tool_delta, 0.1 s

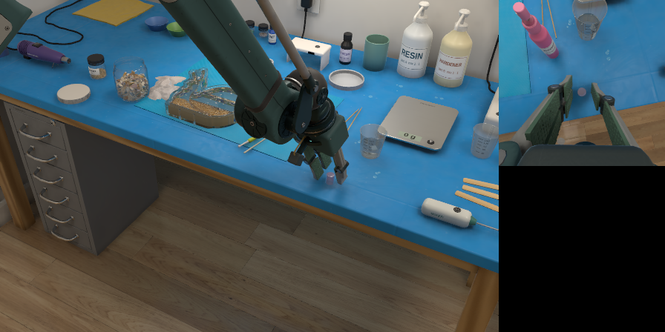R 190 816 1017, 28 91 32, 75 0 -66, 44. Camera 854, 0 62 78, 100 0 0

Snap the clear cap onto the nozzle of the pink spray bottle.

R500500500500500500460
